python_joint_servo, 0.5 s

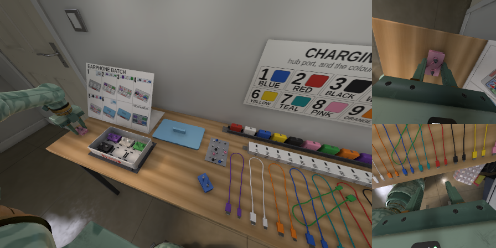R joints 121 107 -96 135 139 -127 73, 304 -439 931, 1 0 -100, 0 -100 0, 56. L joints 103 75 -120 48 134 -81 79, 425 703 781, 0 1 -100, 100 -6 0, 35. Torso joints 223. Base. Camera 194 28 1260, 67 24 -70, 34 -94 0
right.servo_j([2.119, 1.875, -1.671, 2.363, 2.424, -2.210, 1.281])
right.gripper.move(0.056)
left.servo_j([1.796, 1.308, -2.086, 0.830, 2.336, -1.411, 1.370])
left.gripper.move(0.035)
torso.move(0.223)
base.move(0.000, 0.000, 0.000)

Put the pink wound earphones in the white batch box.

left.servo_j([1.943, 1.389, -2.021, 0.957, 2.239, -1.587, 1.331])
left.gripper.move(0.027)
